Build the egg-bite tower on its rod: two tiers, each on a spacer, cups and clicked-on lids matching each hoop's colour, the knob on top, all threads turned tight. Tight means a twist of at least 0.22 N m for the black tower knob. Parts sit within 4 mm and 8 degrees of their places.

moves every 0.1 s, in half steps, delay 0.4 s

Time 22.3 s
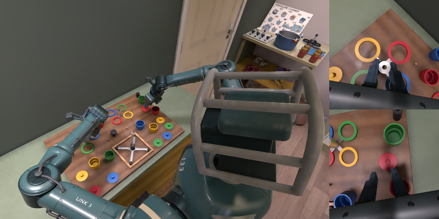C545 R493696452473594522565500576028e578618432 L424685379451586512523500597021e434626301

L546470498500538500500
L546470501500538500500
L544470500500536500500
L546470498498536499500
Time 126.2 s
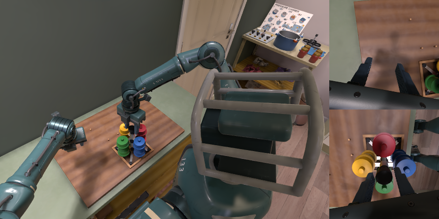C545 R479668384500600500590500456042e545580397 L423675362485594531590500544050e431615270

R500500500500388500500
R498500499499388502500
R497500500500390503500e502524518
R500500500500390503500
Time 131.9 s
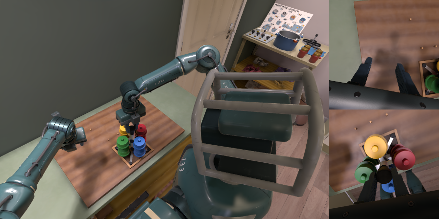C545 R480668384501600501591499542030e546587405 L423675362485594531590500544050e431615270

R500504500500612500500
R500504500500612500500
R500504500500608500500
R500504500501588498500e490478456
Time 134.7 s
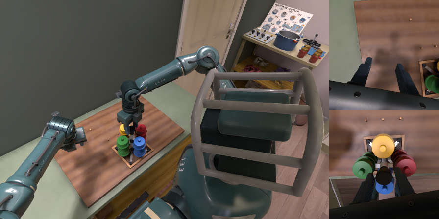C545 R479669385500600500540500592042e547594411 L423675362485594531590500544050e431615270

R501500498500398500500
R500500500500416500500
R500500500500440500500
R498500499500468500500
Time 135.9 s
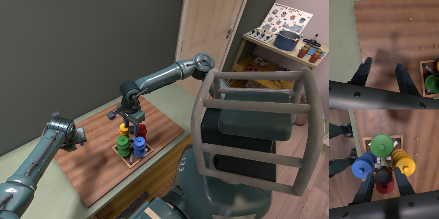C545 R479669384500600500419500558041e546602416 L423675362485594531590500544050e431615270

R499500502500544500494
R499502502500572500500
R499502502500592500500
R500502500498602499500
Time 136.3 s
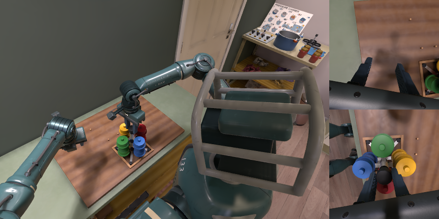C545 R479669384501600500419500559030e546602416 L423675362485594531590500544050e431615270

R500502500498604499500
R502504501498604499500e499474484
R502504501498604499500
R502502501497604498500
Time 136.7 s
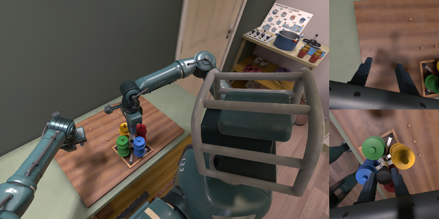C545 R479669384500600500465500594030e546598413 L423675362485594531590500544050e431615270

R502502501497604498500
R500504500497606498500
R501504498498606499500e497474476
R501504498498604499500
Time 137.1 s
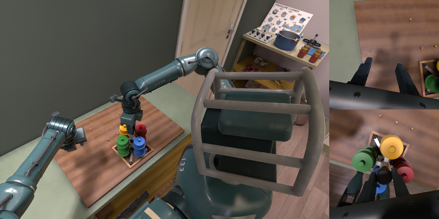C545 R479669384500600501541499591030e546592410 L423675362485594531590500544050e431615270

R501504498498604499500
R501504498498608499500
R501504498498606499500
R498504499498588499500
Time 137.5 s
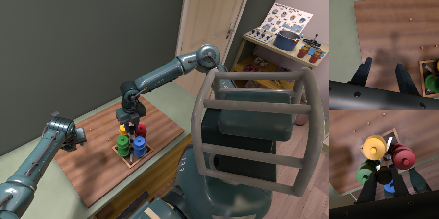C545 R479669385500600501589499545030e546588406 L423675362485594531590500544050e431615270

R497504498498568499500
R497504498498542499500
hold
hold
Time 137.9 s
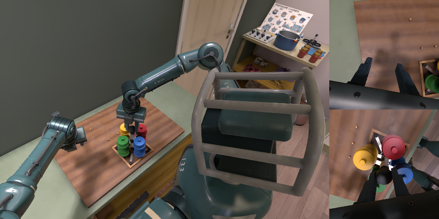C545 R480669385500600500597500474030e546583401 L423675362485594531590500543050e431615270

R497504498498510499515
hold
hold
hold
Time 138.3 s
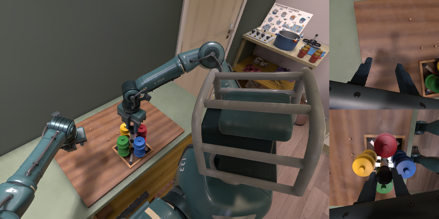C545 R480669385500600500586500449030e546581398 L423675362485594531590500544050e431615270

R502494501
R502470501
R503446502500500500515
R516444516
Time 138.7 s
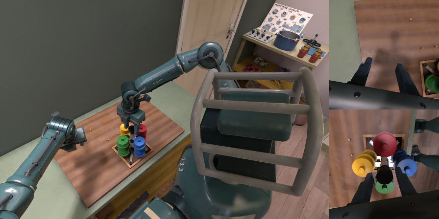C545 R479669384500600500584500446045e545581398 L423675362485594531590500544050e431615270

R533454533e546476508
R547464548e559486528
R554468556e567500543
R554478556e565508547
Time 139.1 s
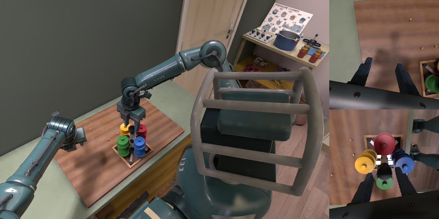C545 R480663385500600500584500445049e548579398 L423675362485594531590500544050e431615270

R550490551e558516546
R536500536503500500500e540516534
R519506521
R509506509
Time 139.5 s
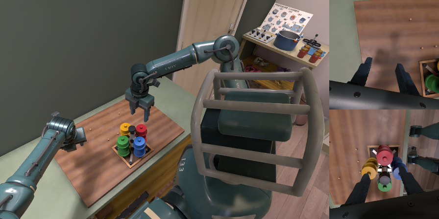C545 R489654394500600499584500445060e560576403 L423675362485594531590500543050e431615270

hold
hold
hold
hold
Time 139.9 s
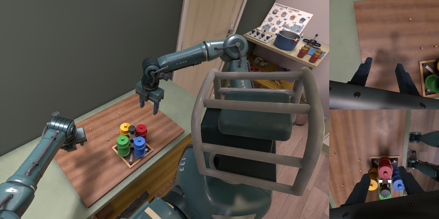C545 R497654402500600500584500445060e569579410 L423675362485594531590500544050e431615270

hold
hold
hold
hold
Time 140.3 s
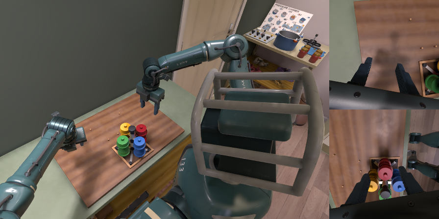C545 R497654402500600500584500445060e569579411 L423675362485594531590500544050e431615270

hold
hold
hold
hold
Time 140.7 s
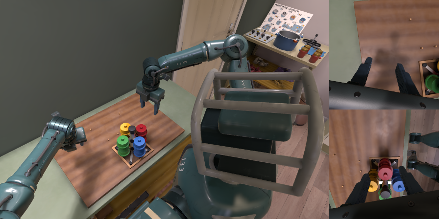C545 R497654402500600500584500445060e569579411 L423675362485594531590500544050e431615270

done
